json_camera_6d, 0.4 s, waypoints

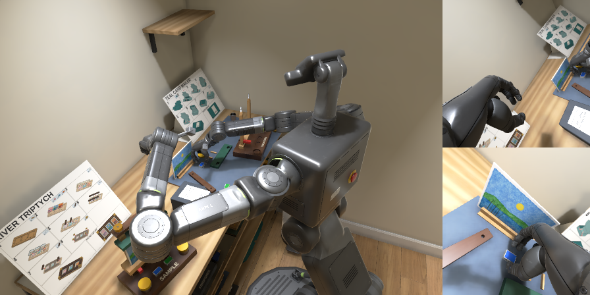R -100 68 1564, 7 80 60, -90 -21 38, 31, tips 15 24 124, 24 70 126, 6 70 125, -10 40 66, -21 39 60. L -227 32 1134, -8 65 76, 53 67 -52, 24, tips 15 -27 124, 24 -66 125, 6 -66 125, -10 -41 66, -22 -40 59. Base. Camera 1860, -7 -80 -59
{"right": {"position": [-0.100, 0.068, 1.564], "rotation": [-0.430, 0.562, -0.707, -0.900, -0.208, 0.382], "gripper": 0.031, "thumb": [0.015, 0.024, 0.124], "index": [0.024, 0.070, 0.126], "middle": [0.006, 0.070, 0.125], "ring": [-0.010, 0.040, 0.066], "little": [-0.021, 0.039, 0.060]}, "left": {"position": [-0.227, 0.032, 1.134], "rotation": [0.845, -0.360, 0.396, 0.530, 0.668, -0.522], "gripper": 0.024, "thumb": [0.015, -0.027, 0.124], "index": [0.024, -0.066, 0.125], "middle": [0.006, -0.066, 0.125], "ring": [-0.010, -0.041, 0.066], "little": [-0.022, -0.040, 0.059]}, "base": [0.000, 0.000, 0.000]}

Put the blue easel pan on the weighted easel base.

{"right": {"position": [-0.099, 0.079, 1.572], "rotation": [-0.434, 0.560, -0.706, -0.898, -0.206, 0.389], "gripper": 0.031, "thumb": [0.015, 0.024, 0.124], "index": [0.024, 0.069, 0.126], "middle": [0.006, 0.069, 0.125], "ring": [-0.010, 0.041, 0.065], "little": [-0.021, 0.039, 0.059]}, "left": {"position": [-0.227, 0.032, 1.135], "rotation": [0.845, -0.360, 0.397, 0.530, 0.669, -0.522], "gripper": 0.024, "thumb": [0.015, -0.027, 0.124], "index": [0.024, -0.066, 0.125], "middle": [0.006, -0.066, 0.125], "ring": [-0.010, -0.041, 0.067], "little": [-0.021, -0.040, 0.059]}, "base": [0.000, -0.001, 0.000]}
